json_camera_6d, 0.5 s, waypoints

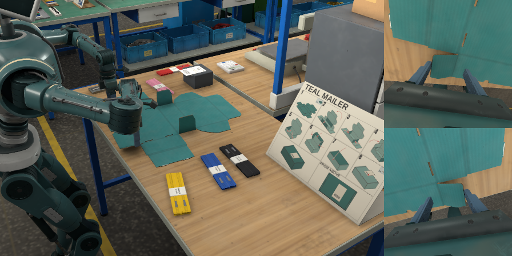R -220 35 1444, 1 84 54, 41 49 -77, 77. L -350 -112 1681, 3 87 50, 41 44 -80, 77. Base. Camera 849, -1 -85 -53
{"right": {"position": [-0.220, 0.035, 1.444], "rotation": [0.912, -0.225, 0.342, 0.410, 0.489, -0.770], "gripper": 0.077}, "left": {"position": [-0.350, -0.112, 1.681], "rotation": [0.910, -0.233, 0.344, 0.414, 0.443, -0.795], "gripper": 0.077}, "base": [0.000, 0.000, 0.000]}

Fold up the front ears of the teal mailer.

{"right": {"position": [-0.214, 0.071, 1.450], "rotation": [0.910, -0.221, 0.351, 0.414, 0.520, -0.747], "gripper": 0.075}, "left": {"position": [-0.357, -0.104, 1.706], "rotation": [0.909, -0.239, 0.341, 0.378, 0.133, -0.916], "gripper": 0.075}, "base": [0.000, 0.000, 0.000]}
